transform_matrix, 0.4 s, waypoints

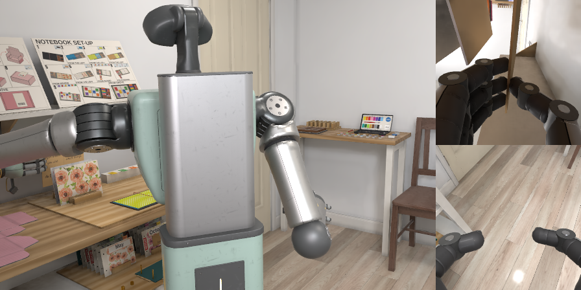R 386 -500 729, 78 -35 -52, -41 -91 0, 48, tips 0 -34 129, 23 103 129, 0 32 131, -23 100 131. L 666 440 966, 55 -83 -1, 83 55 5, 0, tips 0 8 144, 23 -7 146, 0 -7 146, -23 -7 147. Base. Camera -1006 245 1300, 94 -28 -19, -29 -96 -3
right matrix: 0.477 -0.413 0.776 0.386 -0.220 -0.911 -0.350 -0.500 0.851 -0.003 -0.525 0.729; gripper: 0.048; thumb: 0.000 -0.034 0.129; index: 0.023 0.103 0.129; middle: 0.000 0.032 0.131; ring: -0.023 0.100 0.131
left matrix: 0.038 0.832 0.554 0.666 0.031 0.553 -0.833 0.440 -0.999 0.049 -0.005 0.966; gripper: 0.000; thumb: 0.000 0.008 0.144; index: 0.023 -0.007 0.146; middle: 0.000 -0.007 0.146; ring: -0.023 -0.007 0.147
base: 0.000 0.000 0.000

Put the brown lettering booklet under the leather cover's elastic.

right matrix: 0.477 -0.413 0.776 0.386 -0.221 -0.911 -0.349 -0.500 0.851 -0.004 -0.526 0.729; middle: 0.000 0.032 0.130; ring: -0.023 0.103 0.128
left matrix: -0.058 0.855 0.515 0.650 -0.049 0.512 -0.857 0.430 -0.997 -0.075 0.012 1.057; thumb: 0.000 -0.006 0.137; index: 0.023 0.001 0.143; middle: 0.000 0.000 0.143; ring: -0.023 0.001 0.142
